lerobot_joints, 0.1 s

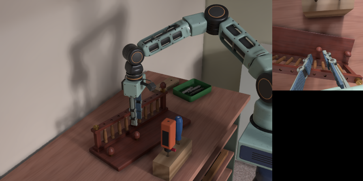R joints 36 66 76 98 -67 74 -134, 535 97 129, 0 0 -100, -18 98 0, 40. Torso joints 429. Base. Camera -139 1143 938, 47 -74 -48, -85 -52 -4
{"j1.pos": 35.7, "j2.pos": 66.0, "j3.pos": 75.9, "j4.pos": 98.0, "j5.pos": -67.2, "j6.pos": 74.1, "j7.pos": -134.3, "grip.pos": 29, "t1.pos": 429.0, "forward.pos": 0.0, "left.pos": 0.0, "turn_left.pos": 0.0}

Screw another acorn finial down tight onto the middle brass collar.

{"j1.pos": 34.6, "j2.pos": 67.9, "j3.pos": 74.4, "j4.pos": 98.4, "j5.pos": -69.4, "j6.pos": 72.6, "j7.pos": -139.4, "grip.pos": 29, "t1.pos": 429.1, "forward.pos": -0.1, "left.pos": -0.2, "turn_left.pos": 0.0}
